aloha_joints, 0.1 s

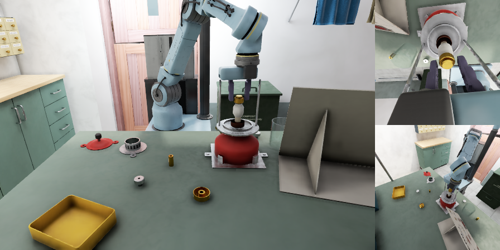R joints -55 25 -28 86 -13 85 -7, 476 302 202, 1 1 -100, 14 -99 0, 36. Torso joints 391. Base. Camera 1184 180 405, -92 -7 -39, -6 100 -3
[-0.958, 0.433, -0.481, 1.497, -0.225, 1.489, -0.115, 0.50, 0.391, 0.000, 0.000, 0.000]

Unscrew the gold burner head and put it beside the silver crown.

[-1.003, 0.470, -0.587, 1.465, -0.172, 1.524, 0.306, 0.50, 0.391, 0.000, 0.000, 0.000]
